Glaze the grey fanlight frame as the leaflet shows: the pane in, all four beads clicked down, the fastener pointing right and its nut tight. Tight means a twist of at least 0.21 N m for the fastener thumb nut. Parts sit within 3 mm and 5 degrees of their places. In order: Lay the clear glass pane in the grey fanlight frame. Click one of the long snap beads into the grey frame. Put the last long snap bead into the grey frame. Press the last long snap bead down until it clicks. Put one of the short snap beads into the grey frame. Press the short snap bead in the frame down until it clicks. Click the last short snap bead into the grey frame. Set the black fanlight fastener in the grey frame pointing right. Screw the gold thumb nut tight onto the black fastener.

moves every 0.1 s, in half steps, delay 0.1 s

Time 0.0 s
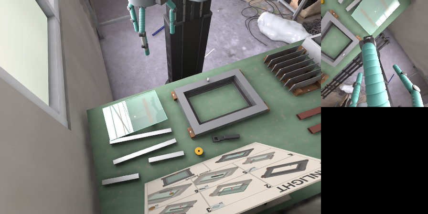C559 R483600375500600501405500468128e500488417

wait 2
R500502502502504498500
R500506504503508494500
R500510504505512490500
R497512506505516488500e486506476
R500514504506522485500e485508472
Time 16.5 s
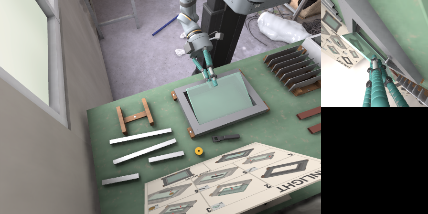C559 R540647359530540413488592538012e524558425

hold
hold
hold
hold
hold
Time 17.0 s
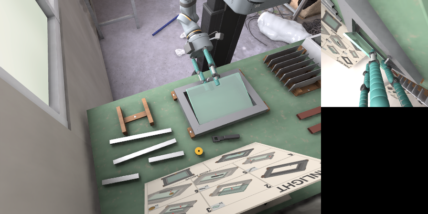C559 R540647359531540413488592538050e523559425

R500500500504500500500
R500500500508500503500
R500502500514500505500
R498504502519502506500
R498502502521502508500
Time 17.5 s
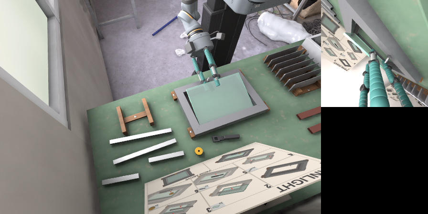C559 R540648360530547417486588545050e526555423

R498502502521500508500
R500502502523500508500
R500502502523500508500
R500502502523500508500
R500502504521500508500
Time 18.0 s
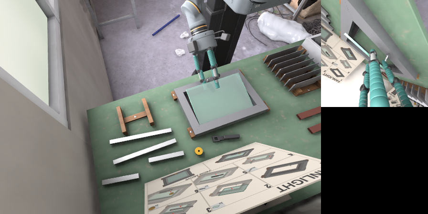C559 R540649360525566429480575563050e537544419

R500502504521500508500
R500502504523500508500
R500500502521500508500
R500500502515500506500
R498500502510500503500
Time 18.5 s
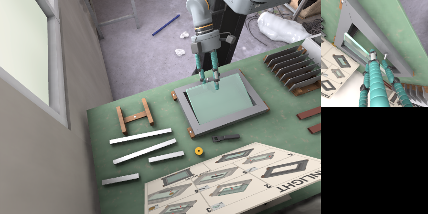C559 R539649361520581444475559577050e547536415

hold
hold
hold
hold
hold
R502500502508500503500
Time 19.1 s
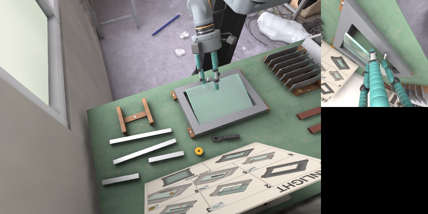C559 R539649362519583447475556579050e548535414

R500500504514500505500
R500502504515500506500
R500502504515500506500
R500500504515498506500
R500500502515498508500
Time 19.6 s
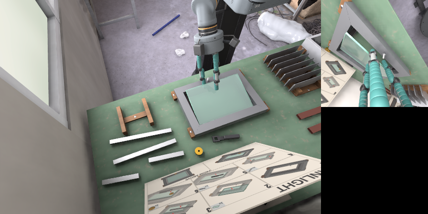C559 R539650363515589458472545585050e552533412

R500500502517500508500
R500500502517500506500
R500500500515500506500
R500500500514500505500
R500502500510500503500
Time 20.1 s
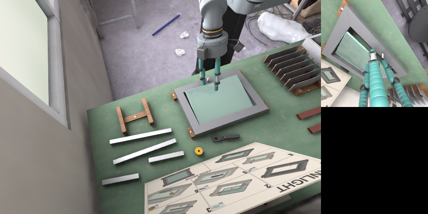C559 R539650363510596473470529591050e556531408

R498502500506500503500
R498502502
R500500504
R497500506
R497500506
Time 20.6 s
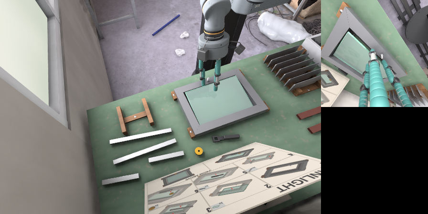C559 R538651364508597476469525592050e557532407

hold
R500500502
hold
hold
R500486500
R502470500
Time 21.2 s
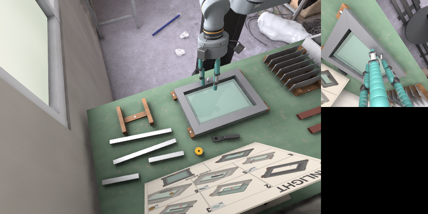C559 R538650365509597476469525592050e557531408

R504460496506500501500
R505456490516500504486
R508458485525500509500
R508464485529500511500
R505474486525500509500
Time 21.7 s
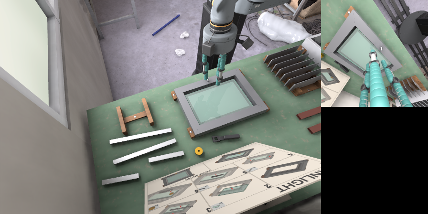C559 R539639363504599489468512594042e564528408

R501482490519500506500
R500492496512500503500
hold
hold
R500500500
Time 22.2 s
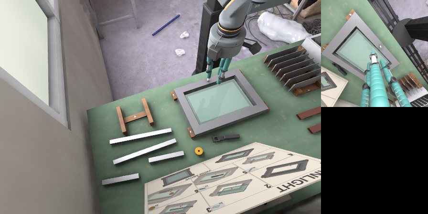C559 R540636361501600501468499595036e567531403

hold
hold
B500498501
B500493504
B500486508
B500478511
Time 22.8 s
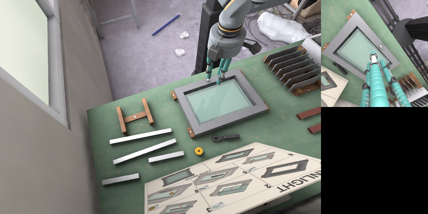C559 R539636360500600501467499595036e566531402

R498502500500500500500 B500471515
B499464519
R498500498 B498458523
B498453526
B497447528
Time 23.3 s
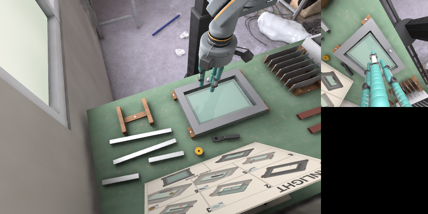C559 R530635351500600501461499592036e556530395

B495442531
B493438533
B491435535
B490433536
B488432537
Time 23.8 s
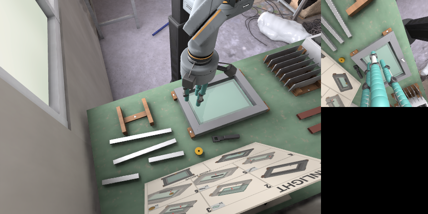C559 R515636336500600501450499586036e536531383

B485432537
B483432537
B481433537
B480435536
B479439534
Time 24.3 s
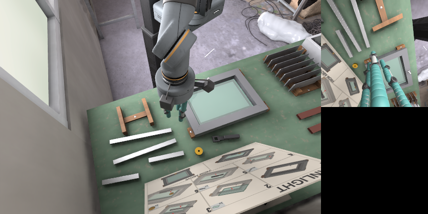C559 R498636321500600501438499578036e512531371

B478443532
B479447531
B480452528
B481458525
B482463522
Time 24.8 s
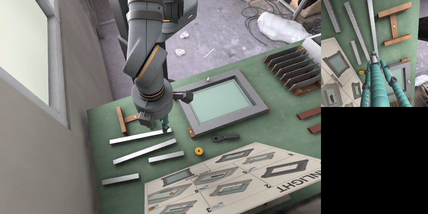C559 R485636312500600501430499571036e492531362

B484470519
B487476515
B492484511
B496494507
hold
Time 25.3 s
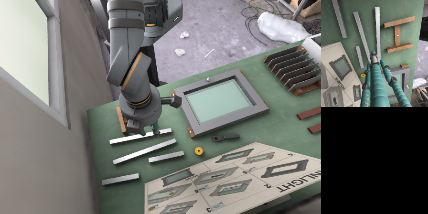C559 R478636307500600501425499566036e481531357

hold
hold
hold
hold
hold
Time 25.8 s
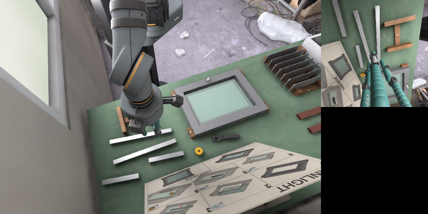C559 R479636308500600501425499566036e482531358

hold
hold
R496502502500506500507
R491506505500512500500
R483510508500524500500
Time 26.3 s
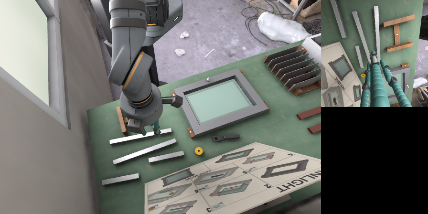C559 R478636308500600501427499568037e481531358

R475514509500536500500
R468520513500544500500
R466526517500550500500
R466530517500550500500
R470532513500542500500
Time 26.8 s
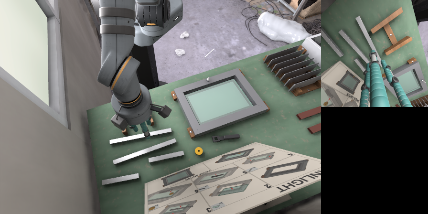C559 R471642312501600501459499591043e478531357

R477538512500534500500
R481542508500526502500
R487534505500516502500
R496524502
R500514500
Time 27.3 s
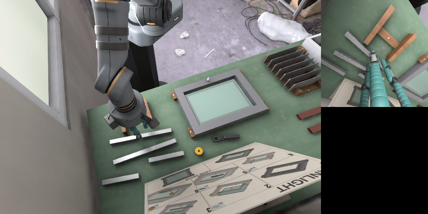C559 R466651314500600501483499599043e475535354

hold
hold
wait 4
R502500500
hold
hold
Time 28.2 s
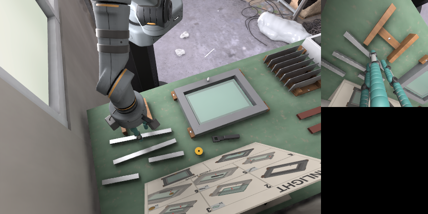C559 R466652314500600501483499598043e475535353

hold
R496510500
R496520500498500500500
R496522500
R498518500
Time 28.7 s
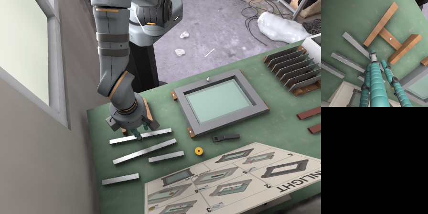C559 R465655314500600500483500598043e474536352

R500510498
R500504498
R500502498
hold
R500500500500500500471
hold
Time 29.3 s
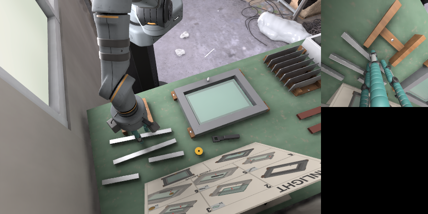C559 R465657314500600500482500598043e474538351

hold
hold
hold
hold
hold
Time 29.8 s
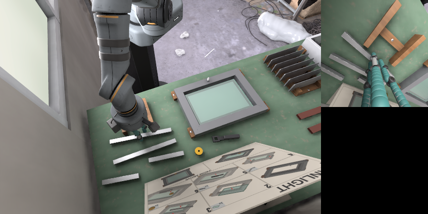C559 R465657314500600500482500598025e474538351

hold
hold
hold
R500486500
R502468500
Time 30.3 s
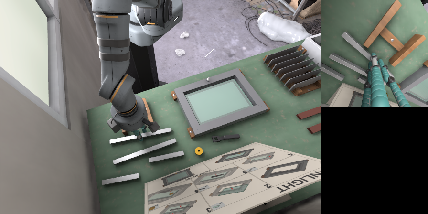C559 R465657314500600500482500598024e474538351

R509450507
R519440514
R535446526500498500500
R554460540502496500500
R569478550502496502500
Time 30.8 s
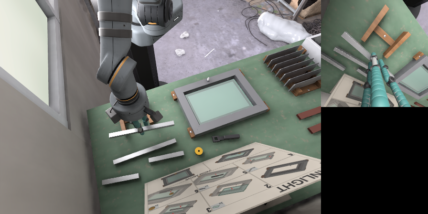C559 R470645317500600499482501598026e478530360

R578490557502496502500
R584496561502496500500
R584500561500494500500
R586502563500494500500
R588500564502496500500
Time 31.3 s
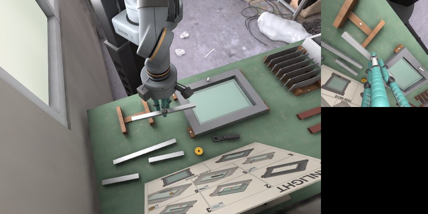C559 R491641332499600499477500597024e493525373

R588500564502496500500
R586500563500494500500
R588500564500494500500
R588500564502494500500
R586500561502494500500
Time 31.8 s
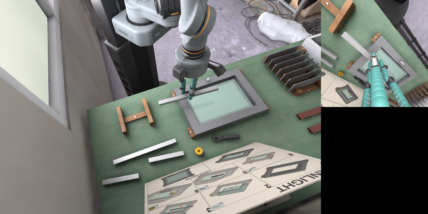C559 R515641349498600499473500596024e507522387

R582502559500496500500
R571508552500496500500
R556516542
R536522524500498498500
R517522512
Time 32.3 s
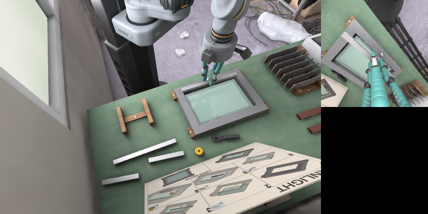C559 R536643364496600499469500595024e519523396

R504512504
hold
hold
R500500498
hold
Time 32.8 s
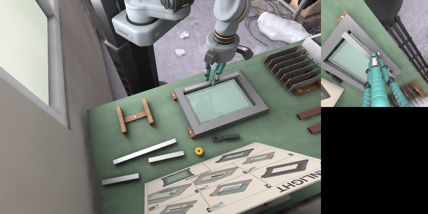C559 R538646365497600499469500595024e522524395

hold
hold
R496508500502498502500
R494516499
R496516498
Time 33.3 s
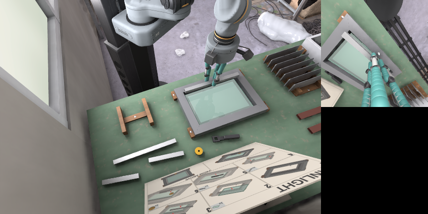C559 R537647365497600500468499595024e522525394

R498512500
R502506502
R506504503
R504504502
R500506500500500496500
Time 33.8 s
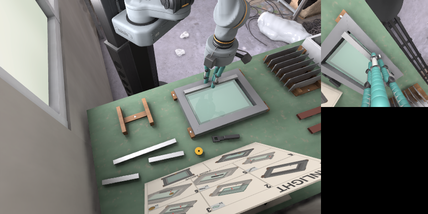C559 R537650365496600500468499595024e524526392

R500508502
R500506502502500496500
R498504504
R498504504
hold
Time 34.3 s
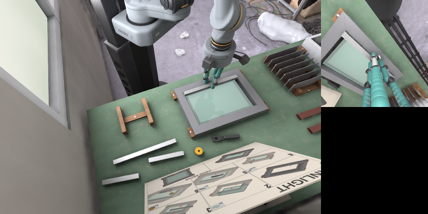C559 R537652366500600501468499595024e523526390

R500500502500500500510
R500500500500500500508
hold
hold
hold
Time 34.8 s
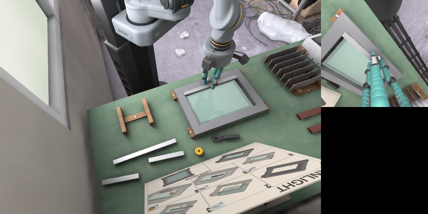C559 R537652366499600501468499595032e523526390

hold
R500496496
R503492490
R506494481
R509500475
R506512481
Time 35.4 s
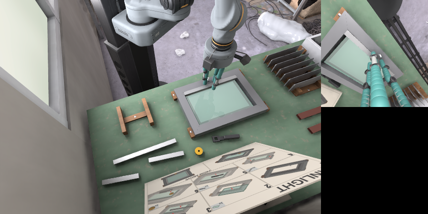C559 R538651364499600501468499595032e523526390

R503520492498500500500
R500520500
R500524500
R500526500
hold
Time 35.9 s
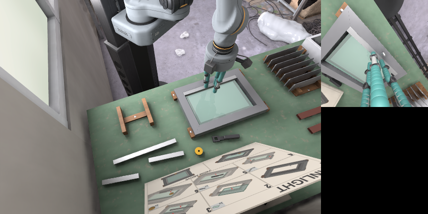C559 R538652362500600500468500595032e524528387

hold
R500510500500500500511
R498494498
R485472486
R467454472
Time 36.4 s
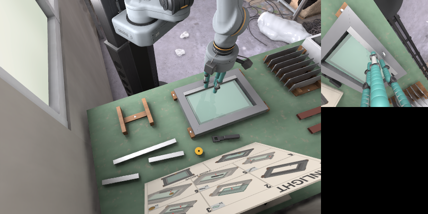C559 R538652361499600501468498595036e523527388

R447462454
R432480437
R423492426
R417498425
R415500425
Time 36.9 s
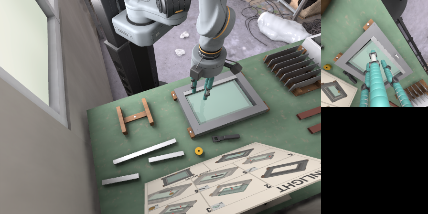C559 R523644348500600501468499595043e511525384

R417500425
R417500425
R417502425
R417500425
R417500425
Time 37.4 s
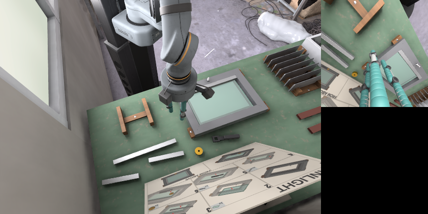C559 R500644328500600501468499595043e497528368

R417500425
R417500425
R421502427
R427508434
R443522448
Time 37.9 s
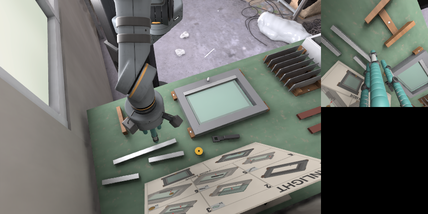C559 R477644307500600502468498595043e482535353

R462534464
R480536480
R493530491
R498518498
hold
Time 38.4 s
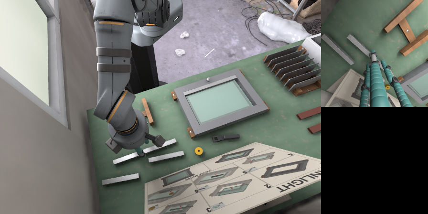C559 R468652298500600502468498595043e475543345

hold
hold
hold
R500510500
R498518500498500502500
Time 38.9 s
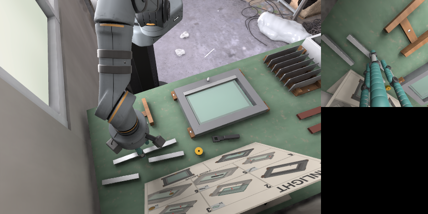C559 R468653298500600501468499595043e475543345

R498520500
R500516498
R500512498
hold
R500502498
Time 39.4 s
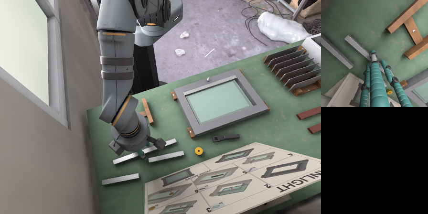C559 R468657298499600500468500595043e475545343

R500500498500500500471
hold
hold
hold
hold
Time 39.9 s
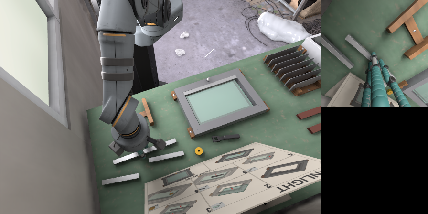C559 R468657298499600500468500595026e475545343

hold
hold
hold
hold
hold
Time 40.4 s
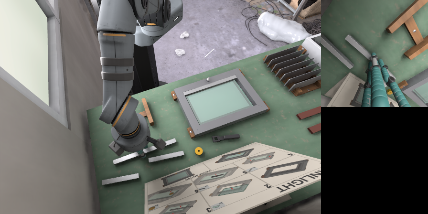C559 R468657298499600500468500595024e475545343

R500486500
R502470502
R508452505
R519442510
R538446518
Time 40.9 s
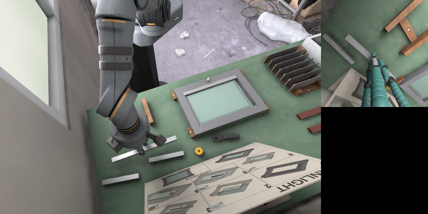C559 R469649299499600500468500595024e476542346

R558460526
R573476532
R585488537
R590496540
R594500542500500502500
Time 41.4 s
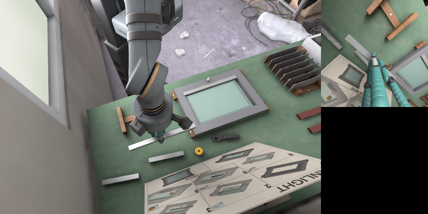C559 R487641306499600500468500595024e487534355

R596500542
R594500542
R594500542
R594500542
R596500542
